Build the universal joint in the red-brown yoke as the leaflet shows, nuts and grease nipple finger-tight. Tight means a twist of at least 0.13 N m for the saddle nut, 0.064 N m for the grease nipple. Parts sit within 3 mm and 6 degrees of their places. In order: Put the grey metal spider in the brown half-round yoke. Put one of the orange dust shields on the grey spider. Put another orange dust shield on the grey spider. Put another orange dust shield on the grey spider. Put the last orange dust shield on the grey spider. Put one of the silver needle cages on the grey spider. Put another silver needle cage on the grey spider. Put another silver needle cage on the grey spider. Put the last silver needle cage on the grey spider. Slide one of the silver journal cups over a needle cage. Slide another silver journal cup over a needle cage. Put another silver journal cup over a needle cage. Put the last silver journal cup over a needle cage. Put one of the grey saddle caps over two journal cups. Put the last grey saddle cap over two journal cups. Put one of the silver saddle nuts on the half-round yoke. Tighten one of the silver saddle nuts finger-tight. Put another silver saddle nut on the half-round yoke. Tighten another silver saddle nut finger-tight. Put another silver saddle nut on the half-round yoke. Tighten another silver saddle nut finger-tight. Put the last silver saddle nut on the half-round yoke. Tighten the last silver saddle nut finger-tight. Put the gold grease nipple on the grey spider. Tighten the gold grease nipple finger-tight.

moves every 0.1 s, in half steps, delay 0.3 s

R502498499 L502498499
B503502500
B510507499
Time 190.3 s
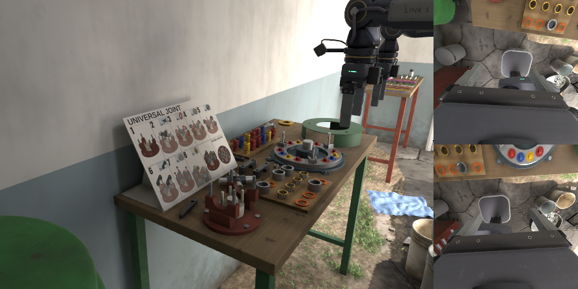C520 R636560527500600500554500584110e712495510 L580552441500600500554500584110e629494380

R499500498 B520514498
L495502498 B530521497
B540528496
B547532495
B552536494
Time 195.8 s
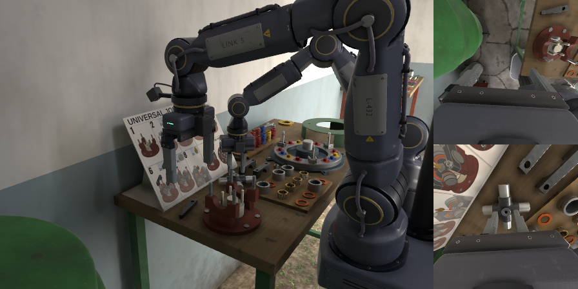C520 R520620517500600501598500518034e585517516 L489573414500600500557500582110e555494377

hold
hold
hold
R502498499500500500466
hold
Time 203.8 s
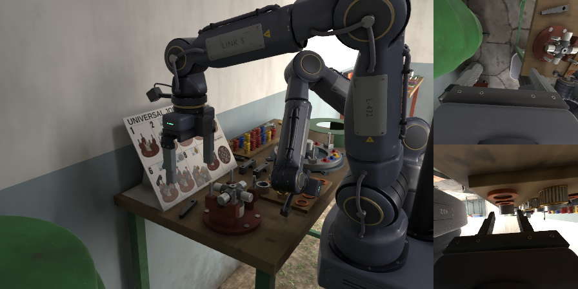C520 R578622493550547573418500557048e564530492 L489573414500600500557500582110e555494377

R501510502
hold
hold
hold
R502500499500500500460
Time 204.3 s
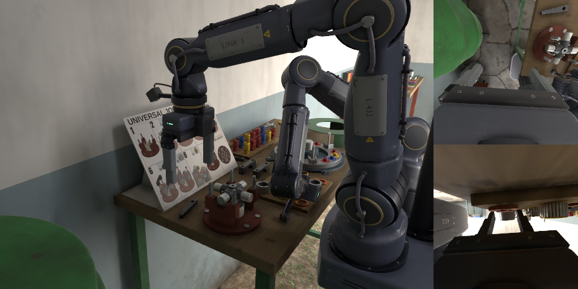C520 R578626493550547573418500557048e562534491 L489573414500600500557500582110e555494377

R502500499500500500460
R502498499500500500460
R504498501
hold
R503500501498500501460
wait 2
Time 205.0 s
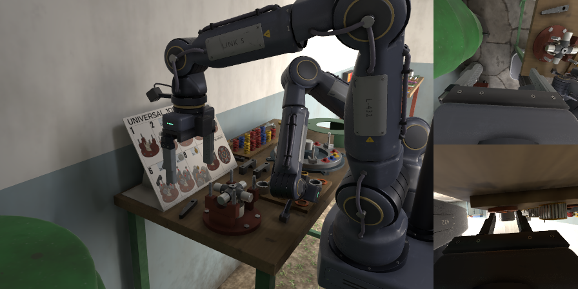C520 R578627493550547573418500557041e562534491 L489573414500600500557500582110e555494377

R502496499
R502488499
R500466500493500498500
R496440499480496492500
R480416498461492486500
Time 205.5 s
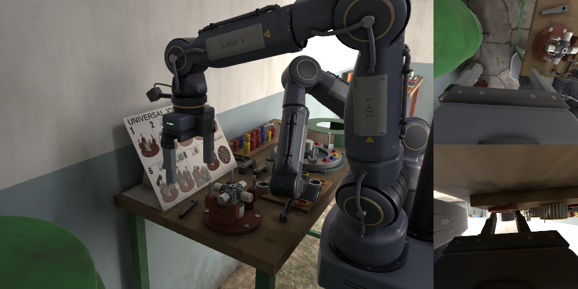C520 R578626493550547572418500557040e562533492 L489573414500600500557500582110e555494377

R462404494442486480500
R435402491428480477500e576454588
R415414488422474479500
R395428486420470484500
R384444484418468491500e506512530
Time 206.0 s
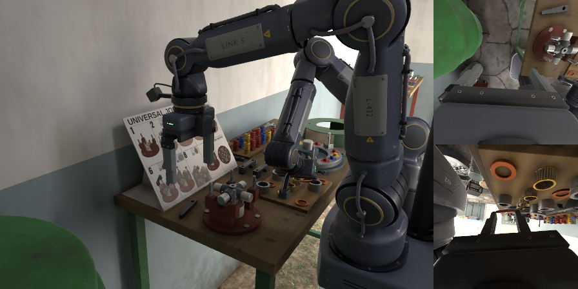C520 R573610493551560561416522549040e575520503 L489573414500600500557500582110e555494377

R374460481418464495500e484530521
R367472479418458503500
R369488478421458511500
R366498475421456517500
R370514474425458522500
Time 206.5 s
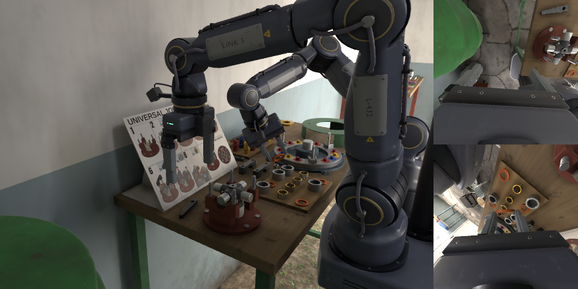C520 R546593489549585521414551497040e581521515 L489573414500600500557500582110e555494377

R373526471428456530500
R381546470430456535500
R399568466434458542500
R429580466441464542500
R465580468452472538500
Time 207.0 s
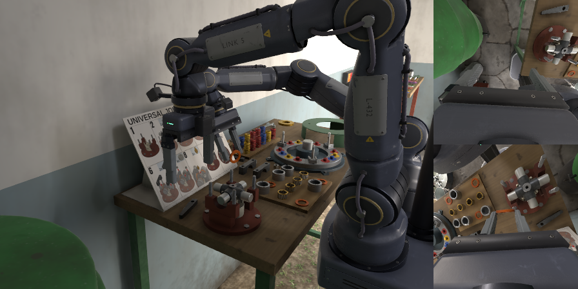C520 R512593483535591477422515440040e568541516 L489573414500600500557500582110e555494377

R493562473468482528500
R510536480482492515500
R511514488
R507504495498500501500
hold
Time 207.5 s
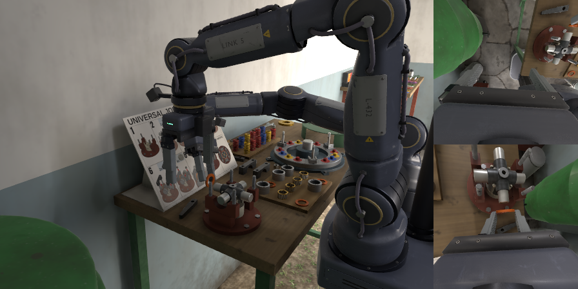C520 R496610475519581445446461425040e563559520 L489573414500600500557500582110e555494377

hold
hold
R506498498
hold
R510498499501500502500
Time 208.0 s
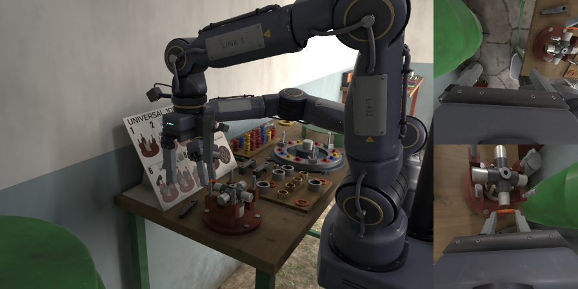C520 R497612474517580442448458426040e565561522 L489573414500600500557500582110e555494377

R510498499
R512498498
R509498497
hold
hold
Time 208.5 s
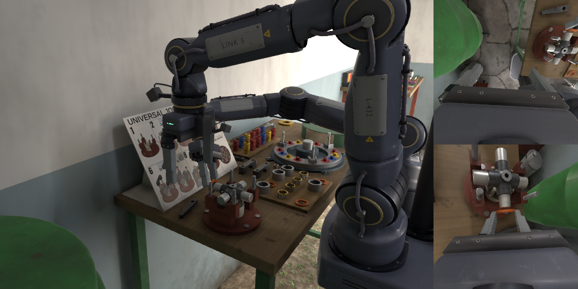C520 R499612473517580442448458426040e566560524 L489573414500600500557500582110e555494377

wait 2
R504498499
R505498496502498499500
R507498495
R511498494e501504504
R516498492e507506513
R521500488e509500514
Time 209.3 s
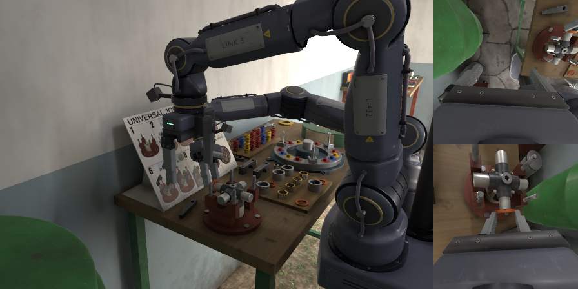C520 R500612473517580443448458426040e566560524 L489573414500600500557500582110e555494377

R523500488
R521498488
R518498490
R513498493
R508498497
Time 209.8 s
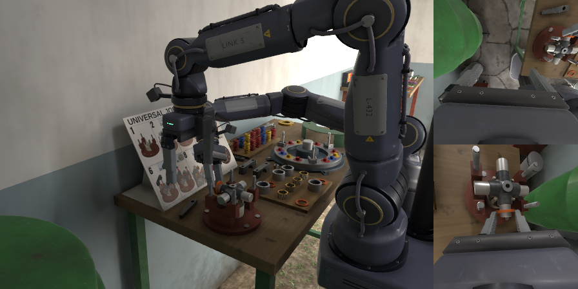C520 R503612470518580443448458425040e568559527 L489573414500600500557500582110e555494377

hold
R506498498
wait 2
R506498498499500498510 L504498501501500502460
R506498498499500498506 L504498501501500502460
L503498501500500500460
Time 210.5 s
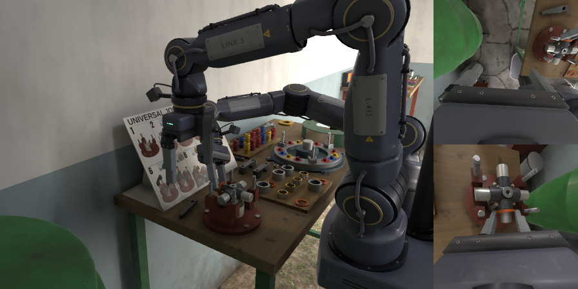C520 R505612469517581443448458425040e569558528 L489573414500600500557500582110e555494377

hold
L502498499500500500460
L504498499500500500466
hold
hold
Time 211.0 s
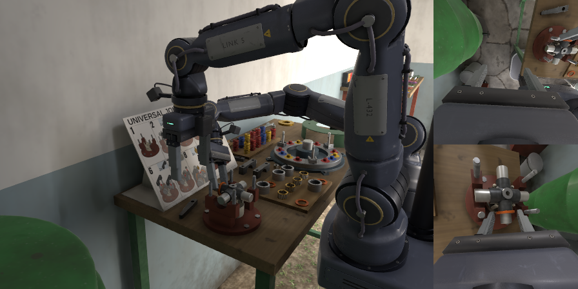C520 R506612469518580443448459425047e569558528 L489573414500600500557500582075e555494377

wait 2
R503496501
R499492504
R499480509 L508500510500498500500
R497462516 L518502526500492500500
R500438519 L536508553500486500500
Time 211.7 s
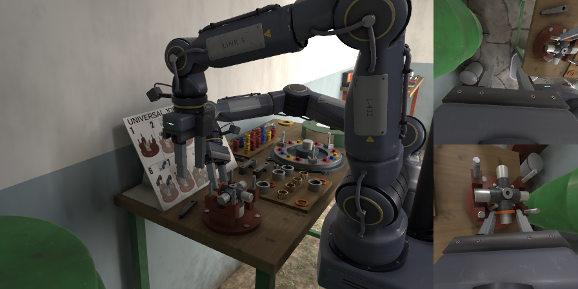C520 R506612469518580443448459425046e569558528 L489573414500600500557500582048e555494376

R505410521500502500500 L555516583500478500500
R516392526506512494500 L568524603500472500500
R530380536513528483500 L573528612500468500500
R544384548522550471500e546422511 L574532614501466502500
R557394560527570463500 L574534614501466502500
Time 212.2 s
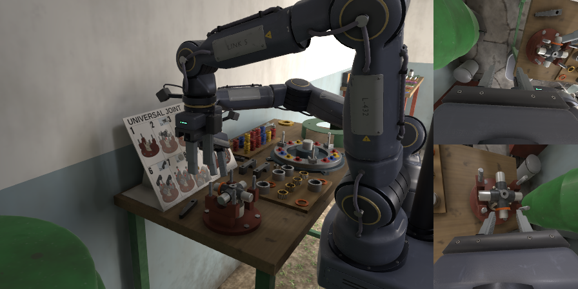C520 R505600472518580443447459426046e570552528 L495575424500600500549500587048e555494378

R570408571532582457500 L574536614500468500500
R581418580533588456500 L574538614502468499500
R588432586532592459500 L572540614502466499500
R593446590531594462500 L572542613502466499500
R597458595530598464500 L572546613500466500500
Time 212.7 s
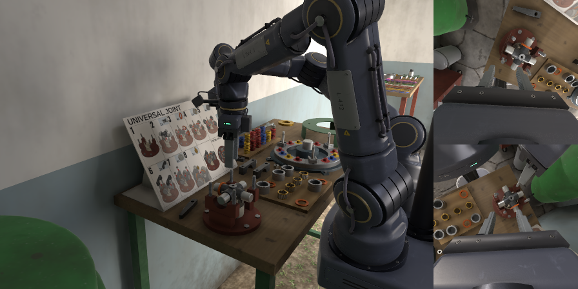C520 R516572486514586452411489455046e584531530 L514584453500600499522501597048e549494390

R597470595531598468500 L573548610500468500500
R599482594529596473500 L570550607503468501500
R602492596527600475500 L570556607503466501500
R600502596526600478500 L564564603502466499500
R600512596525602481500 L560574598502466499500
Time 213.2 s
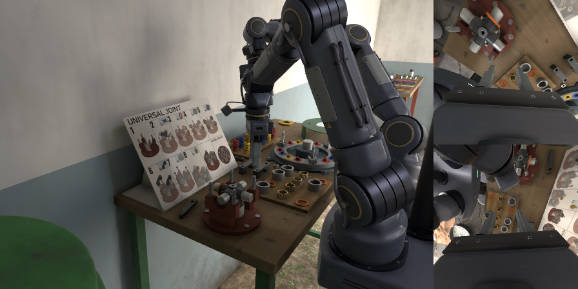C520 R540559509509594467411522539046e613511530 L532595482500600499493501600048e546498416

R597526593524602485500 L549580580502470499500
R593538588524600489500 L537580557503476501500
R589554585523600494500 L521570535503482501500
R582570577520594497500 L507544514
R569586563516578498500 L501520502502496499500
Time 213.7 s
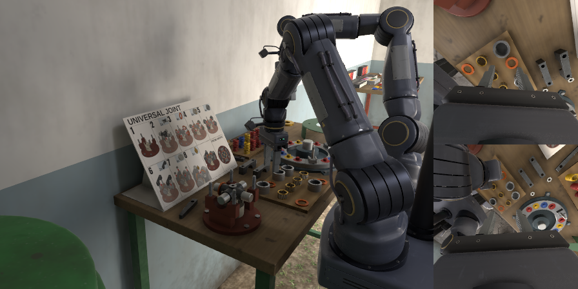C520 R565561534504599483481517597046e638500519 L549613507500600499465501594048e553508444

R553600549513554500500
R535594532508530499500 L499500498
R521572516
R508540506
R504514499
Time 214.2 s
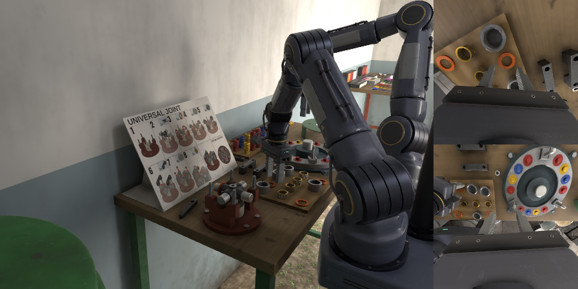C520 R585580553500600498553502585046e647497512 L552624512500600500457500590048e555515452

R501502497501500502500
hold
hold
hold
hold
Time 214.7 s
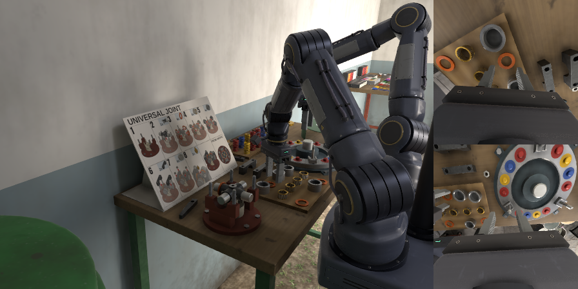C520 R588591556500600500557500582046e645498515 L552624512500600500457500590048e555515452

R498496494 L498500494
R497498492
R498498494
L499498498
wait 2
L501502497
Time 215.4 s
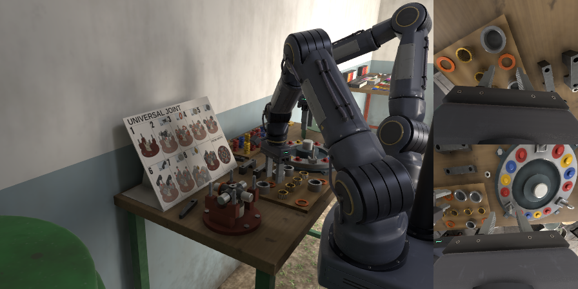C520 R587591555499600500557501582046e645498514 L551624512500600500457500590048e555514452

L501508497
L499516498
L499522498
L499518498
L499510498
L499504498
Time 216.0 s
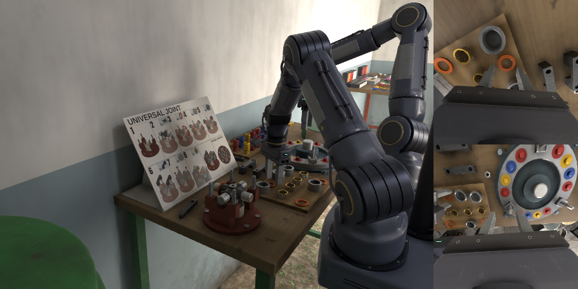C520 R587591555499600500557501582046e645498514 L551626512500600500457500590048e554515453

hold
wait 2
L501498497500502500460
L501498497500502500460
L501498497500500500460
L501498497502500499460
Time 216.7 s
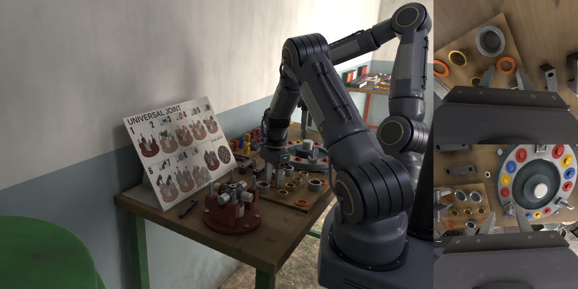C520 R587591555499600500557501582046e645498514 L551629512500600500457500590048e554517455

L499498498502500499490
L499498496500500500490
L501496496500500500490
L501488497
L499470496503498497500
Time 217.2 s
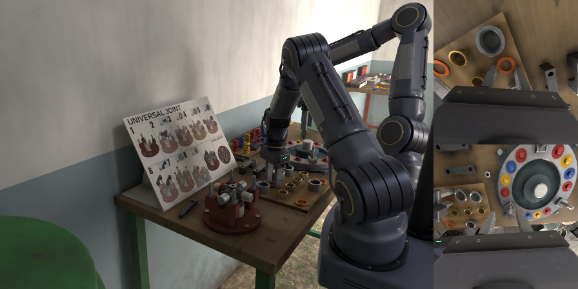C520 R587591555499600500557501582046e645498514 L551629512500600500458500591039e554517454

L497442492510496492500
L490418482518492485500
L479402469530488477500
L466400453536484470500
L457410437537484468500
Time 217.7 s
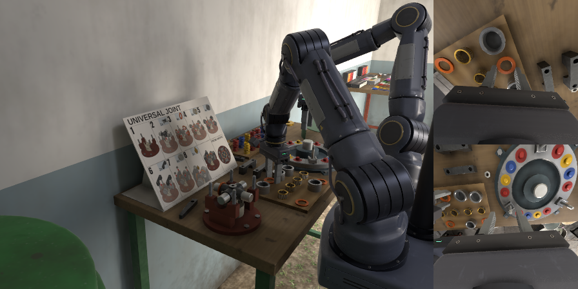C520 R587591555499600499557501582046e645498514 L551623512502600503457498590039e553513450

L449424427537484468500
L444438420535486468500
L444452420533488467500
L444462420531488468500
L442472419530490466500
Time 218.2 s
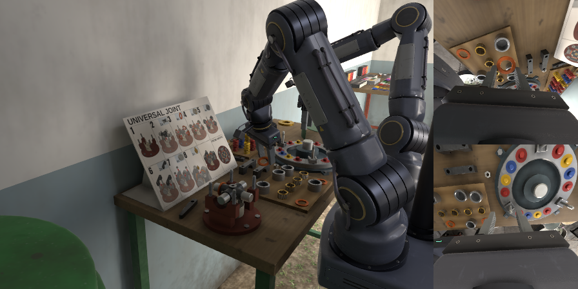C520 R587591555499600499557501582046e645498514 L541600499524591534443485581039e538501416

L438478414530490466500
L433484407532490463500
L432492403533490461500e462540435
L429502402535492460500e446554443
L429514400534492458500e435570449
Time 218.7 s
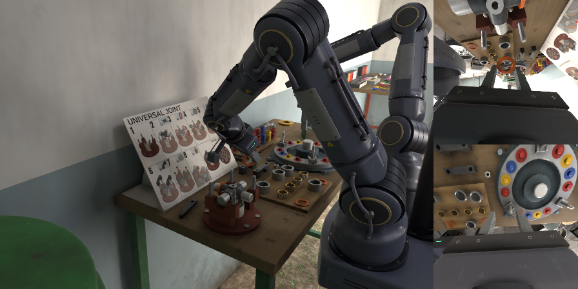C520 R587591555499600499557501582046e645498514 L526591479542568560430482570039e531503388

L434532409532494459500
L445554422532496457500
L462568446528498460500
L483570476525498468500
L501558497518498479500
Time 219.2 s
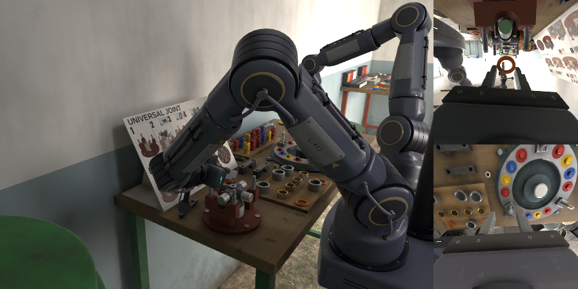C520 R587591555499600500557501582046e645498515 L508592454555529578420490559039e517518374

L510532509509500488500
L510512509
hold
hold
hold
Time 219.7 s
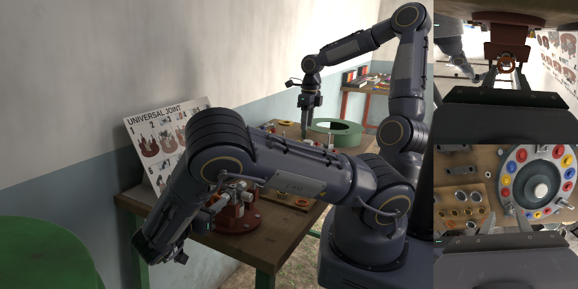C520 R587591555500600500557501582046e645498514 L503607448557499582418500557039e503543370

hold
hold
L503500501
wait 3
L504498501
L505498502
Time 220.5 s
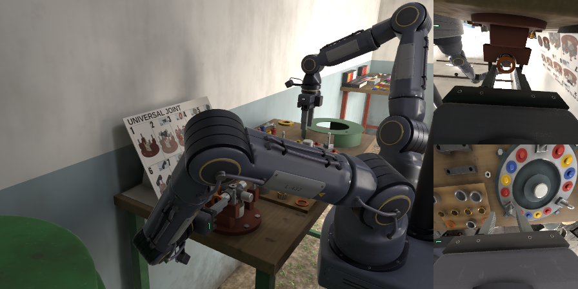C520 R587591555500600500557501582046e645498514 L504608449557500582418500557039e503543370

L506498504498500501500
L508498506
L508498506
L506498506
hold
hold
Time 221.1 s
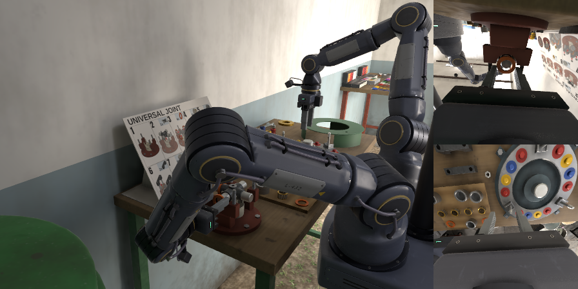C520 R587591555500600500557501582046e645498514 L505608450557500582418500557039e503543371

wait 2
L504500501
hold
L505500502499498503500
L507500508
L511500513
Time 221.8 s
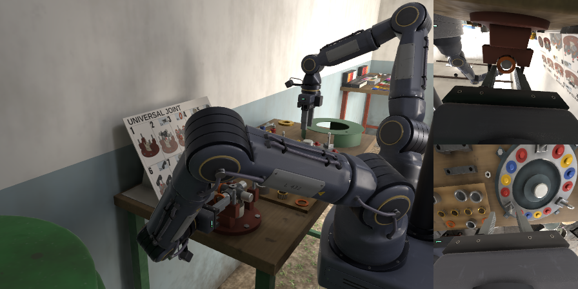C520 R587591555500600500557501582046e645498514 L506608451557500582418500557039e503543371

L515498518
L515498518
L514498516
L514500514
L510500509
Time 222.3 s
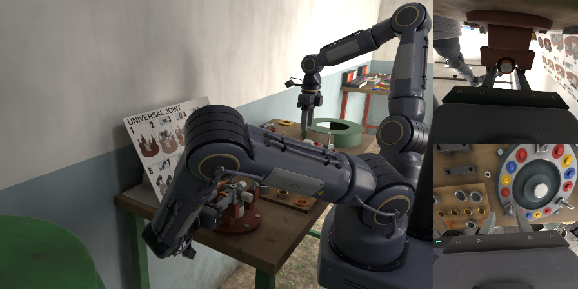C520 R587591555500600500557501582046e645498514 L508608454557501582418500557039e503542372

L506498506
hold
hold
hold
R502500499500500500503 L505498502500500500510
L505498502500500500505
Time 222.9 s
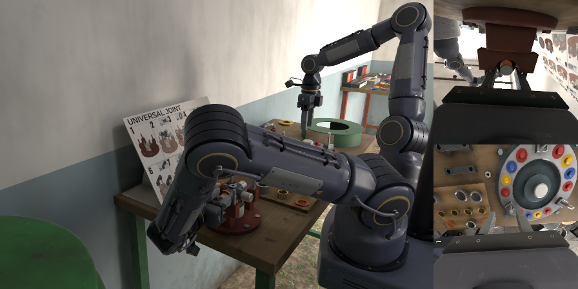C520 R587591555500600500557501582046e645498514 L509608456557502582418500557039e502542373

hold
hold
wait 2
R504502492497500497500 L501498497
R507510478492500490500 L498498494
R512524451486500479500e486512526 L492494484
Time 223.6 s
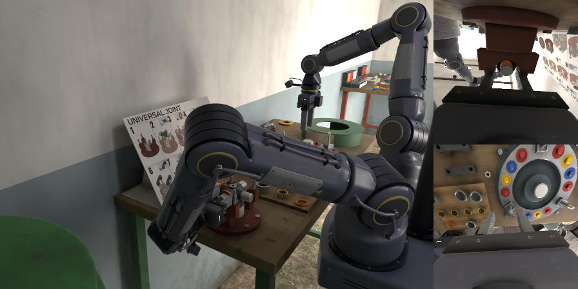C520 R587591555500600500557500582049e645498515 L510608457557502582418500557044e502542373

R519540421479500469500 L484488472
R523552403473500459500 L482474460498504507500
R523560392469500454500 L482456449496510518500
R523564396467500454500 L496436440491518535500
R525574398466500453500 L513416436489528553500
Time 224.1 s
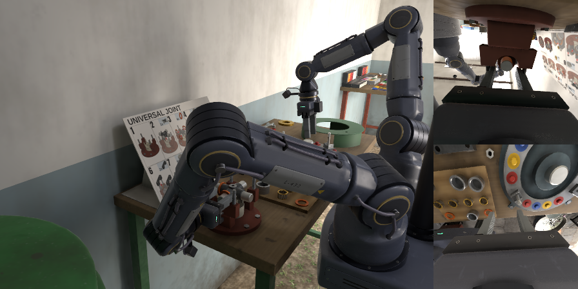C520 R590597543517598487558501582049e643500519 L507606453557502582418500557044e503541372

R521576416470500458500 L534404439486538562500
R517574439475500466500 L547400441487544564500
R511558464484500478500 L554408443487546560500
R507538483492500488500 L560420441486550558500
R502518495 L556444448489548548500
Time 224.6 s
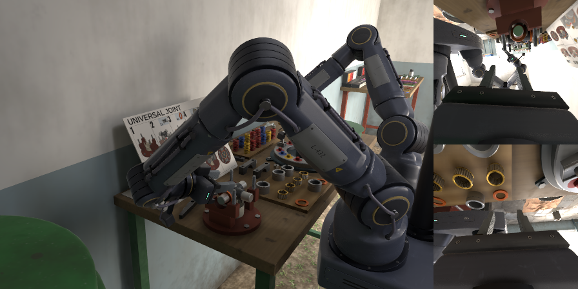C520 R595615519552577463557500582049e622513536 L509588438566534567437476574044e519518371

L544470461493536534500
R500502500 L526490478496522518500
L510496492498510507500
L503498497498504501500
hold
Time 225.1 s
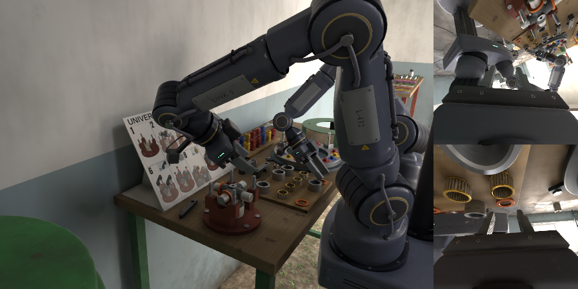C520 R596622516558570459557500582049e613522541 L521573426564566538480466592044e545499372

L502500499
hold
hold
R503500501
hold
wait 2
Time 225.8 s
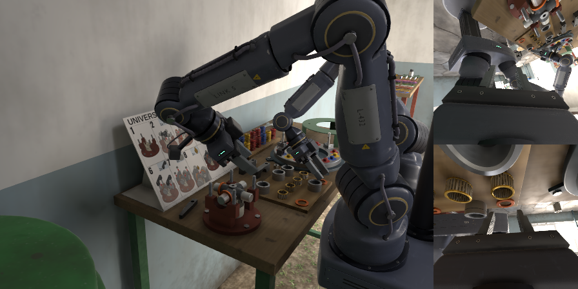C520 R596622516558571459557500582049e613522541 L522573425565567536483467593044e546499372

R502504499
R502510499
R502516499
R502520499
R502518499
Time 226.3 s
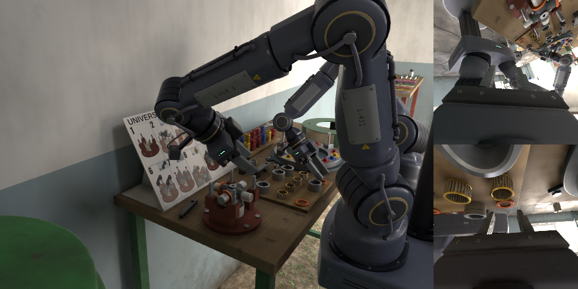C520 R596623516558571459557500582049e613522542 L522573425565567536483467593044e546499372

R502510499e499512509
R502504499
hold
hold
R502500499500500500460
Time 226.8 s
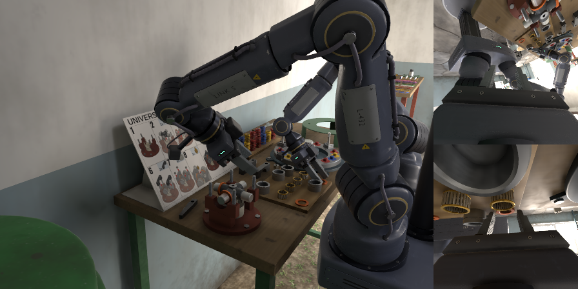C520 R596627516558571459557500582049e612525543 L522573425565567536483467593044e546499372

R502500499500500500460
R502500499500500500460
hold
R501498497500500500460
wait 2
R502492499
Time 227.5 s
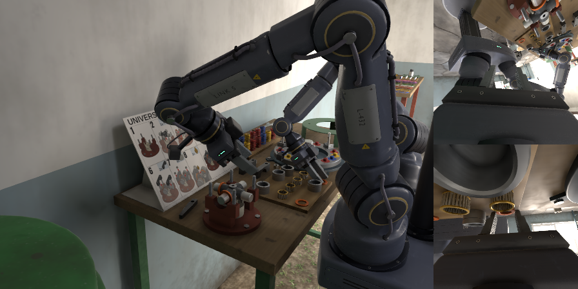C520 R596627516558571459557500582040e612525544 L522573425565567536483467593044e546499372

R500480500501500502500
R495458493505500509500
R490440482510500516500
R474428463518500528500
R459428443525500536500
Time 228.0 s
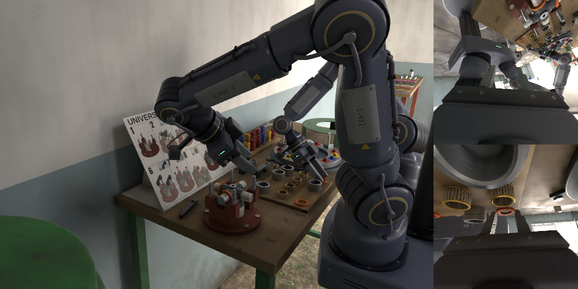C520 R596625516557571459557500582040e613524543 L522573425565567536483467593044e546499372

R443438423530500542500
R435454411531500544500
R426466405531500546500
R424474404529500547500
R422482405529500547500
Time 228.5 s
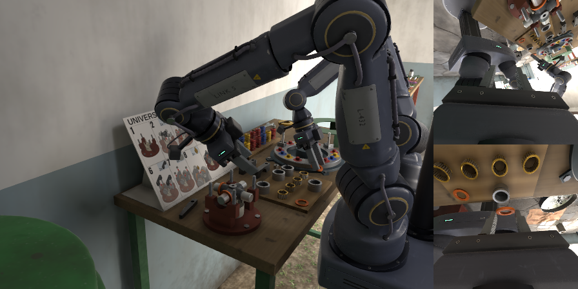C520 R585608502534591477557500582040e624506527 L522573425565567536483467593044e546499372

R419488403529500547500e454486455
R421494407529500545500e433492449
R421500407531500544500
R419504410531500544500
R416510411529500547500
